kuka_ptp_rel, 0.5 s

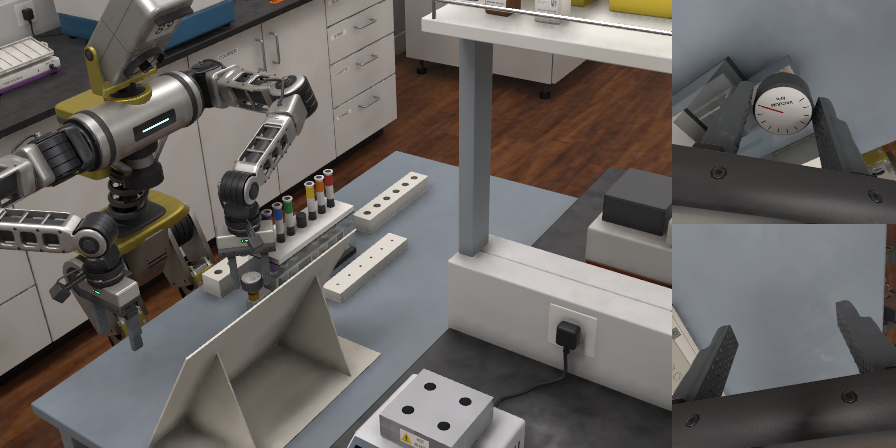R joints 120 78 -122 110 -85 86 -59, 380 -380 121, 0 0 -100, -100 0 0, 80. L joints 98 -3 -106 77 -78 76 32, 425 -83 81, 0 0 -100, -71 -70 0, 49. Torso joints 415. Base. Camera 1506 -1112 1071, -55 66 -51, 79 60 -7

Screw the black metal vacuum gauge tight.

R: GRIP(80.7)
L: PTP_REL {A1 -1.77, A2 0.37, A3 2.25, A4 -0.15, A5 -2.41, A6 2.01, A7 -38.65}
L: GRIP(35.7)
